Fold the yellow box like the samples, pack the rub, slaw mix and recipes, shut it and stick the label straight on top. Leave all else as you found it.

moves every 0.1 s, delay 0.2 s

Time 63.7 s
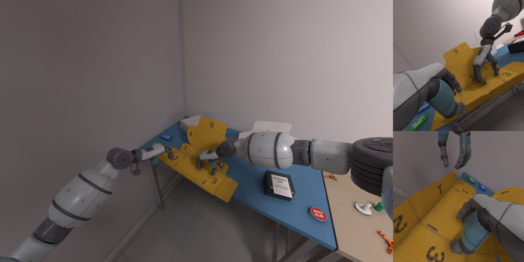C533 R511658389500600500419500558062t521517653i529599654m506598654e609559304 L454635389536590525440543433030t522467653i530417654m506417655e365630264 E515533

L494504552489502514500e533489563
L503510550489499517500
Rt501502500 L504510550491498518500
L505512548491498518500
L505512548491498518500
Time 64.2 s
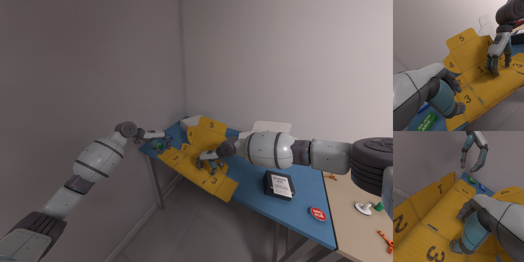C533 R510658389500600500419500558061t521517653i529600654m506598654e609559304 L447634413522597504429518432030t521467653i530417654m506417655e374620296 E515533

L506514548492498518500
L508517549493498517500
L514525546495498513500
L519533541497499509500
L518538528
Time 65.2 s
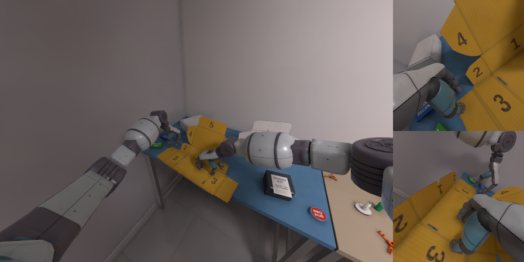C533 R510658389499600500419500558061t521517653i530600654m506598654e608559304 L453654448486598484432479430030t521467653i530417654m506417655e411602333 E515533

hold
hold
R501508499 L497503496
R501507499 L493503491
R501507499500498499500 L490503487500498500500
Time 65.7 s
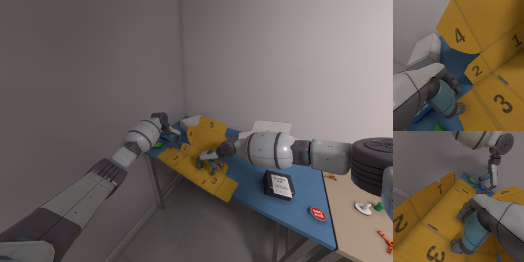C533 R510658389499600500419500558061t521517653i529600654m506598654e609559304 L454657448486598485432480429030t522467653i530417654m506417655e412603332 E515533

R500507498500496499500 L489502487499496500500i501500501
R500507497500494500500 L488502487499495500500
R500507497500494500500 L489503487499494500500
R500507497500495500500 L490503487500494500500
R499507498500495499500 L490503488499495501500
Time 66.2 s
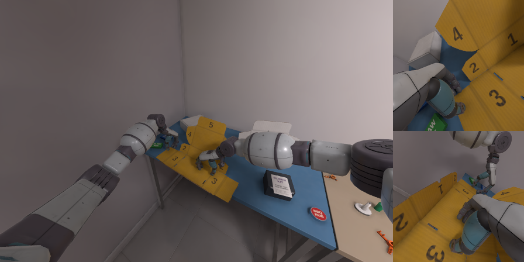C533 R510658389499600500416499554061t522518653i529600654m506598654e609560304 L450657442487598485435480426030t522467653i530417655m506417655e404607327 E515533

R500507498 L493503492
Li499500500
Li499500499
hold
hold
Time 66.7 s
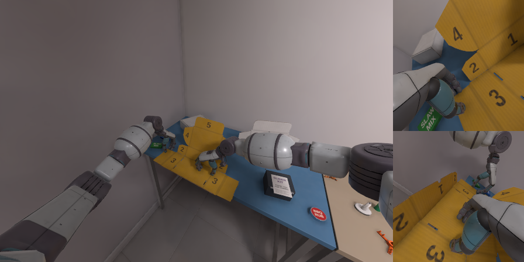C533 R510658388500600501413499549061t521518653i529600654m506598654e609562303 L446657438487598484440480422030t522467653i530417655m506417655e398610323 E515533

R501508499 L502496504500501499500
R501509499 L506490508500501496500
R501511499 L510490511500501491500
R501512499 L512497510499501486500
L512505508499501483500
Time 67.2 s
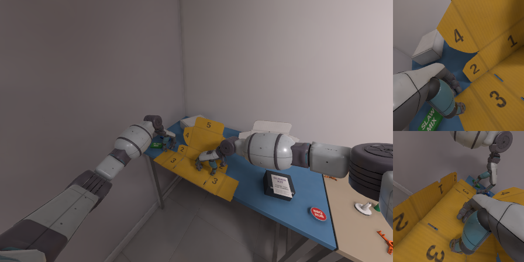C533 R510658388500600501413499549061t521518653i529600654m506598654e609562303 L447655439489598484439481423030t522467653i530417654m506417655e399609324 E515533

L511506508499500482500
L511506508499500482500
L512505507498500483500
Rt500501501 L514505502496500483500
L515503496493500484500
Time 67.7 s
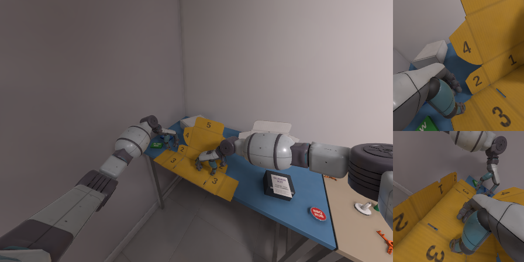C533 R510658389500600501413499549061t521518653i529600654m506598654e609563304 L454655443516597482435497424030t521467653i530417654m506417655e405610325 E515533

L517503491491500485500
L517502489490500487500
L512502492493500492500
hold
hold
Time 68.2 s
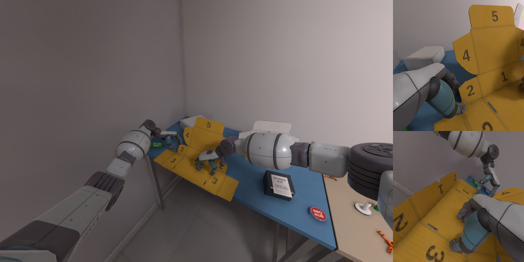C533 R510658389500600500413500549061t521518653i529599654m506598654e609562304 L463656439541587472436505424030t522467653i530417654m506417655e411612326 E515533

L500501502
Rm500500501
hold
hold
Rt500500499 L501502502
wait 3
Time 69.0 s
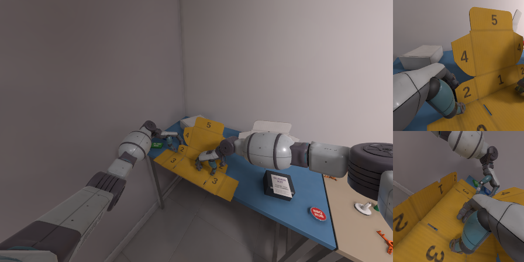C533 R510658389500600501413500549061t521518653i529599654m506598654e609562304 L464656438543585469436505424030t522467653i530417654m506417655e411613326 E515533

Rt500501501 L494496493501501501500
L489491483502501502500
L488488475503501502500
L493490472504501502500
L499491472504501502500e474516473
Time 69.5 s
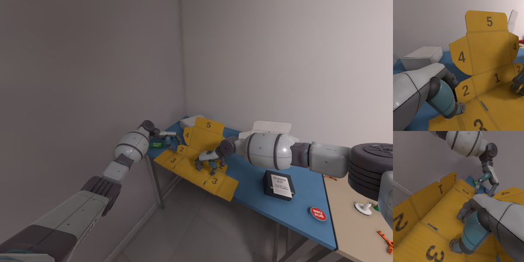C533 R510658388500600501413500549061t522518653i529599654m506598654e609562304 L461653434541586471435505424030t522467653i530416654m506417655e407615322 E515533

L506493472504501502500e477514475
L513495473504502502500
L518497475506502502500i501502501
L523497480509501503500
L525498484511501504500
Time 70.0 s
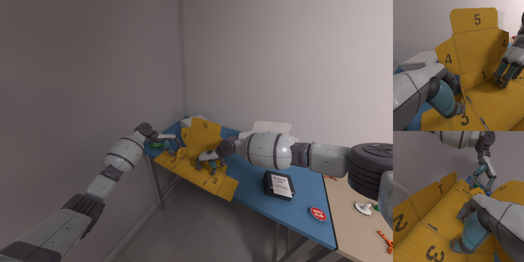C533 R510658389500600501413500549061t521518653i529599654m506598654e609562304 L463649420537590478433509426030t522467653i529416654m506417655e395623309 E515533

L518499491508501503500
hold
Li500499499
hold
L501502501
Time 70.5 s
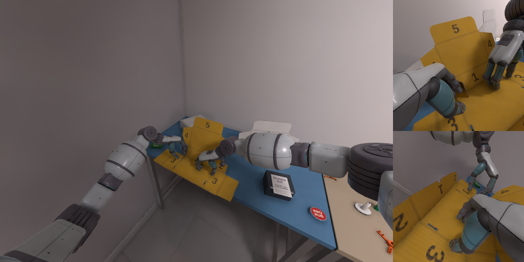C533 R510658389500600501413500549061t521518653i529599654m506598654e609562304 L470647415532594489432515428029t522467653i530418655m506417655e393628302 E515533

Li500498500
L493503507496500498500
L480505515490500496500
L471506525488499495500
L472507531490499496500
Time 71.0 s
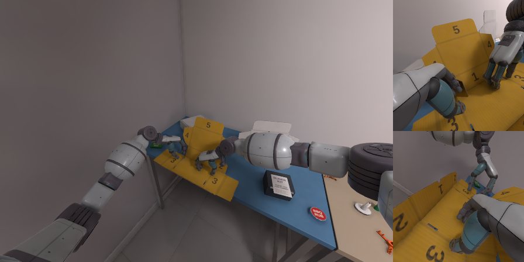C533 R510658389500600501413500549061t521518653i529600654m506598654e609562304 L469648416534593486432514428030t521467653i530417654m506417655e393628303 E515533

L471506518498499498500
L466503495508499499500
L461503475516498498500i500501500
L463503467520498496500
L470504469520497495500
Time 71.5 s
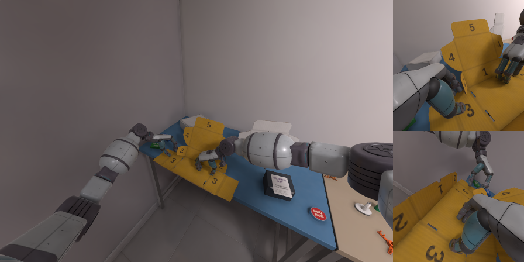C533 R509658388500600500413500549061t522518653i530599654m506598654e608562303 L453650421539590483434515426030t521467653i530416654m506417655e392623307 E515533

L476506473520496494500
L480508476519495493500
L481510477519495493500
L486509477517495494500
L494508477514496495500
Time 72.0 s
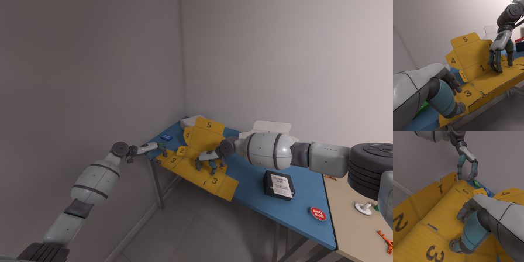C533 R510658388500600501413500549061t521518653i529599654m506598654e609562304 L440652408548586517442545432030t521467653i530417654m506417655e379636278 E515533

L507505479510497496500
L519502483
L520501489
L512500496
L503502499
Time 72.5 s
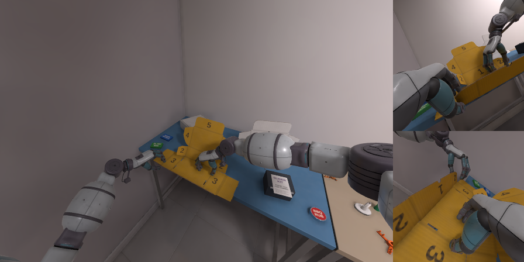C533 R510658389500600501413500549061t521518653i529599654m506598654e609562304 L442653399552578535449561439030t521467653i530417654m506417655e384646257 E515533

hold
hold
L506496512496501502500
L513490521492503504500
L519485526489503506500
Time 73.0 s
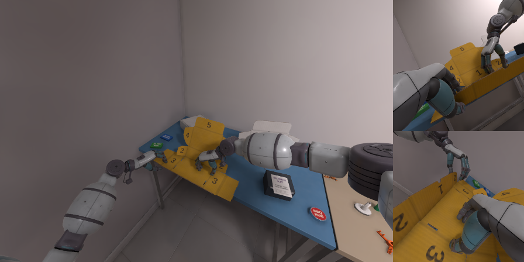C533 R510658389500600501413500549061t521518653i529599654m506598654e609562304 L443653398552578534449560439030t521467653i530417654m506417655e384647256 E515533

L522488522487503507500
L526488516486503507500
L529489511486503507500
L530491504487503507500
L530494497488502506500t501498499
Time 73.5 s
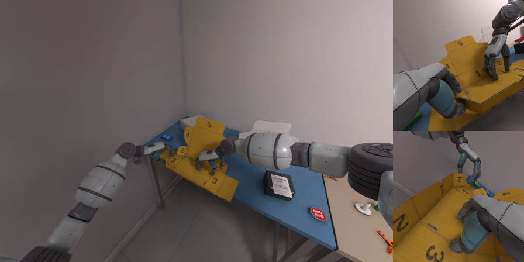C533 R510658389500600501413500549061t522518653i529599654m506598654e609562304 L452648406545588517441544432031t521469654i530417654m506417655e382638276 E515533

L528496490490500504500t501497499e508497514
L525499486492499502500e508502506
L516500490495499501500
hold
hold
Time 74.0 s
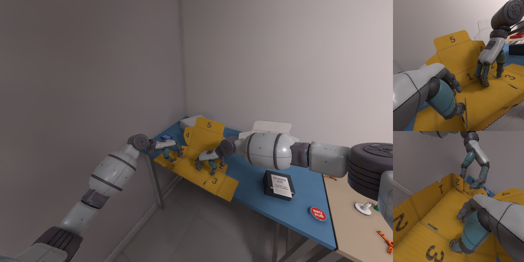C533 R510658389500600501413500549061t522518653i529599654m506598654e609562304 L467645402537593498436524427029t521466653i530417654m506417655e384634287 E515533

Lt501500500
L500502501t501501501
hold
hold
L500502501t501501500
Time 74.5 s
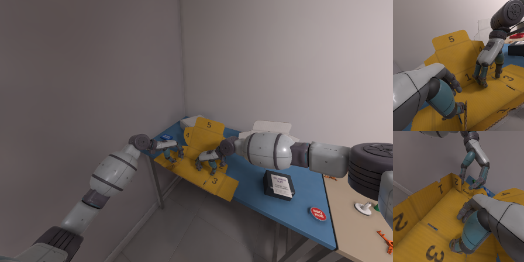C533 R510658389500600501413500549061t522518653i529599654m506598654e609562304 L467644401537593497436523426028t521466653i530417654m506417655e385634287 E515533

hold
Lt501502500
hold
L501502501
hold
Re501512497 Lt500501500
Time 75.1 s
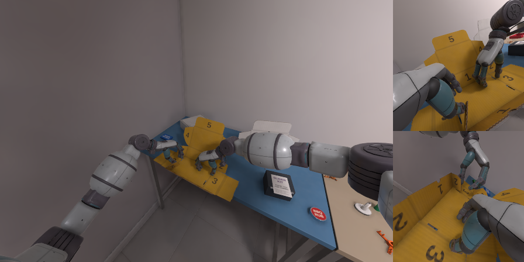C533 R510658389500600501413500549061t522518653i529599654m506598654e609562304 L467644401537593497436523426030t522467653i530417654m506417655e385634287 E515533

R501512499e503524493
Re504535489
Re503540487
Re502541486
Re500542486
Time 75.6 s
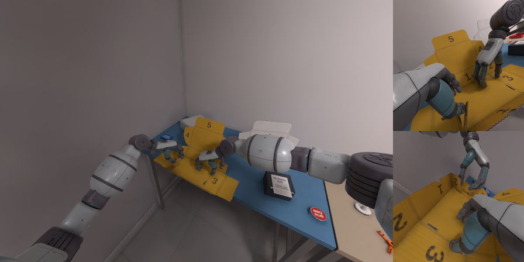C533 R510658389500600501413500549061t522517653i529599654m506598654e610568302 L467645401537593497436523426030t522468653i530417654m506417655e385634287 E515533

Re498542486 Lt500500501
Re496541485 L500501501
Re493541485
Re491541485
Re489540485
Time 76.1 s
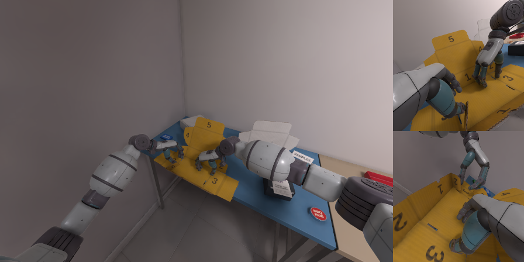C533 R510658388500600500413500549061t522518653i529599654m506598654e609586296 L467644401537593497436523426030t521468654i530417654m506417655e385634287 E515533

Re487540485 Lt500500499
Re485539485
Re483537485
hold
Re494515493
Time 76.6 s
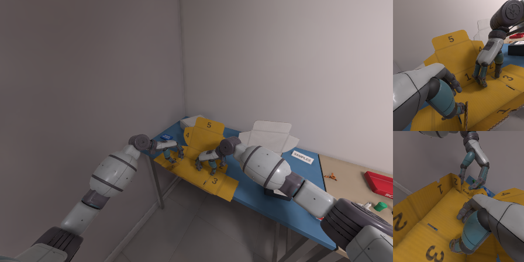C533 R510658388500600500413500549061t522518653i529599654m506598654e604603290 L467645401537593497436523426030t521467653i530417654m506417655e385634287 E515533

hold
hold
hold
hold
L496501506501500500500t501504500i500496500m500496500
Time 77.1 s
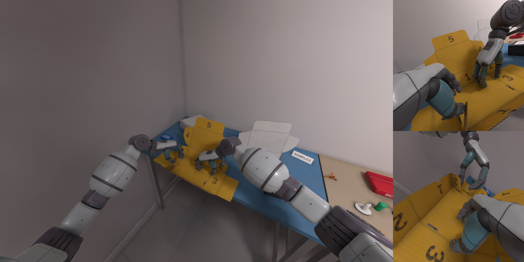C533 R510658388500600501413500549061t521518653i529599654m506598654e601609288 L467644401537593497436523426030t521467653i530417654m506417655e385634287 E515533

L492501509502501499500t501508500i500493500m500493500
L489501512503501499500t501513500i500490500m500490500
L489501512503501499500t500516500i500489500m500490500
L487501512504500499500t500517500i500489500m500489500
R501510498499500500500 L486500511504499499500t500517499i500490500m500489500
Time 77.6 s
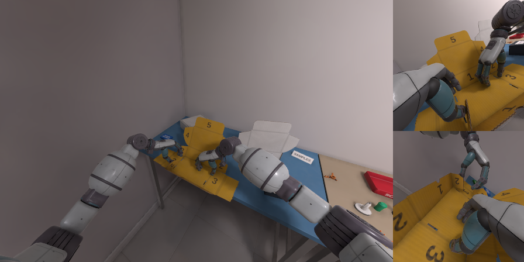C533 R510658388500600501413500549061t521518653i529599654m506598654e601609288 L464644404538592499436526428049t522477653i530408654m506408655e384634287 E515533

R502501494499503502500 L485500510505498498500t500507500i500491500m500491500
R503491489499506504500 L484500509506497498500t500500501
R508488488498510507500t501500500 L483499507507496498500t500496501
R513489489498514510500t500499500 L484496505508496498500t500497500
R516497489497516511500 L484499504507496498500
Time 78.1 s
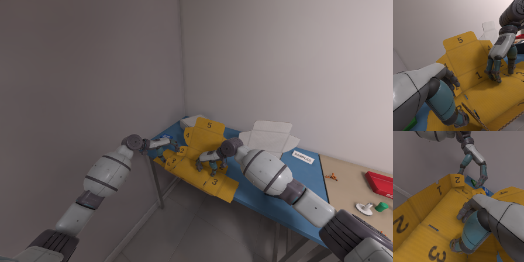C533 R510655385496600499416497553060t521518653i529599654m506598655e603610284 L457644408541591508439534429077t521492653i530394654m506394655e383634284 E515533

R518500490497516511500 L485502504507496498500
R518500492497516511500 L485500505507495498500
R517501491496516512500 L487502503507496498500
R516501490496516512500 L489502500507496498500
R517500490497516511500 L491503498507496498500
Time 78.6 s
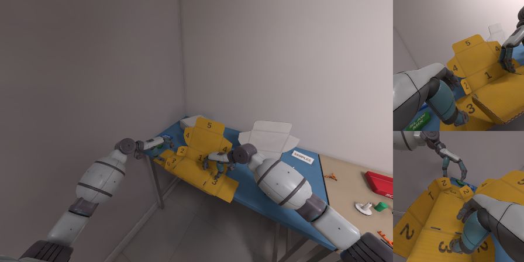C533 R518653381478597498435486574061t521518653i529599654m506598655e612616272 L449642412543587523445545429075t521490653i530394654m506394655e381636278 E515533

R516501490497517511500 L492504496507496498500
R516501490497517511500 L493506494507496499500
R516500490497516511500 L494507492507496499500
R517500490497516511500 L495507492507496498500
R516500490497516511500e507511469 L495508491507496498500
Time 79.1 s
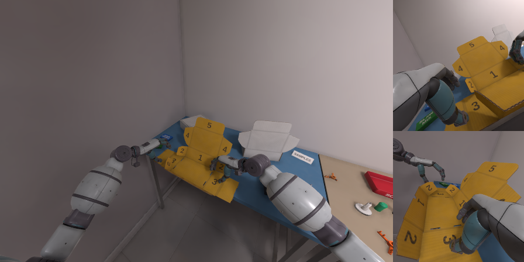C533 R525652376459591502462481590061t521518653i529599654m506598655e617623257 L445643411544582536451555432075t521490653i530394654m506394655e382641270 E515533

R515501490497516511500 L496507490508496498500
R516500491498516511500 L497507490508497498500
R515502490497516511500 L497509490507497499500
R516501491497516511500 L497508490507496499500
R518501494497516511500 L497508490507496498500e514512477
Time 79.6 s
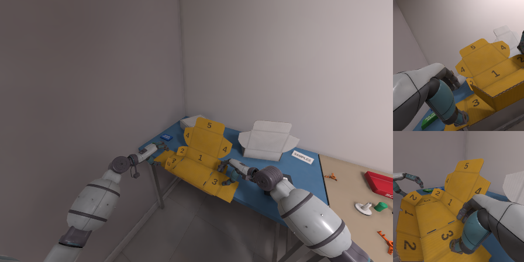C533 R533651372444582512492480598061t521518653i529599654m506598655e620629242 L443646407544575549458566438076t521490653i530394654m506394655e385646258 E515533

R525504503498514509500 L497509490507496498500
R531507515498511507500 L498510491507497498500
R532510528499506504500m500501500 L498513493507497499500
R524512535 L498517496505497499500
R504509532500501500500 L501519499503498499500
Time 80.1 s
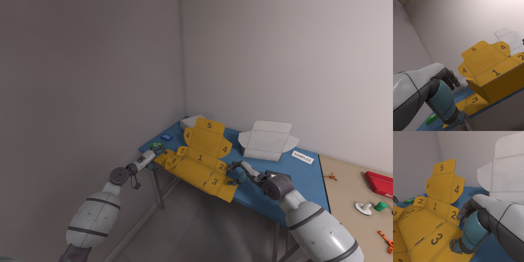C533 R543651373436573522516485598061t521518653i529599654m506598655e618635231 L441649403542568560463573443076t521490653i530394654m506394655e391651248 E515533

R484505524 L502517503
R471502517 L504512505
R470501515 L504507507
R474502510 L505503508
R479504505 L506501509
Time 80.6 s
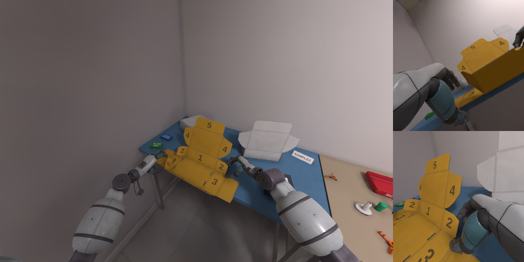C533 R542655387435572523519486597061t521518653i529599654m506599655e613635241 L442657403542564565466577446076t521490653i530394654m506394655e397655244 E515533

R485506501 L506500509
R489505499 L506500508
R493505499 L505500508
R496506499 L505500508
R499508499 L505500509
